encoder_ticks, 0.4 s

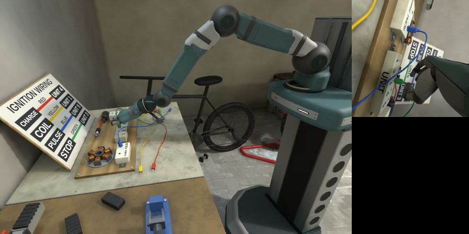R joints 19 60 85 -33 -67, 763 -265 905, 44 -73 -52, 88 48 6, 10, tips 16 29 106, 18 66 108, 7 43 71. Torso joints 672. Base. Camera 727 556 1327, -24 -85 -47, -96 29 -5
2261,2734,3017,1670,1283,10,16,29,106,18,66,108,7,43,71,672,0,0,2048

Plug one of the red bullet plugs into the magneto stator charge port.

2265,2649,3032,1797,1466,11,17,29,106,18,65,108,6,44,74,672,0,0,2048
